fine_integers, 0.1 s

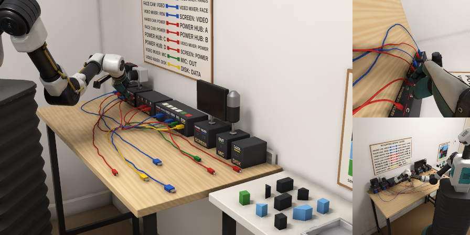R 649 -243 75, 38 -39 -84, 71 70 -1, 0, tips 15 36 124, 16 58 125, 7 45 63, -10 43 56, -22 41 51. Base. Camera -1139 -951 600, 92 25 -31, 26 -97 -3
64928,-24292,7546,10015,23934,-3051,30,1476,3606,12361,1609,5793,12452,670,4479,6302,-988,4287,5594,-2158,4141,5071,0,0,0

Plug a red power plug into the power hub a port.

67855,-24096,5329,10054,23874,-3034,0,1620,4814,11963,1789,4658,12050,667,4479,6290,-1000,4313,5575,-2106,4098,5104,-5,1,1
